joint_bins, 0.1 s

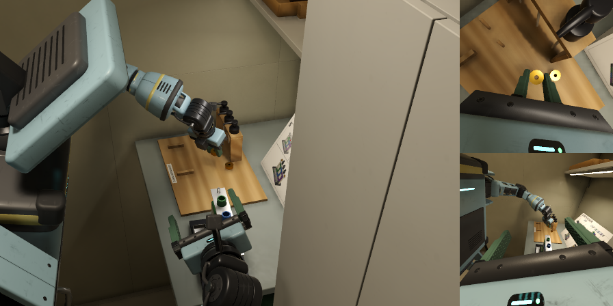R joints 50 36 -16 121 -62 66 -55, 370 -91 410, -8 99 -7, 94 10 34, 110. L joints 89 70 -99 93 -124 62 83, 488 534 69, 28 31 -91, 74 -68 0, 27. Torso joints 494. Base. Camera 282 -795 1081, 15 78 -60, 98 -17 2

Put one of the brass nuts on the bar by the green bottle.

129 128 128 128 128 128 129 255 137 134 129 143 131 133 114 1 127 128 128 128
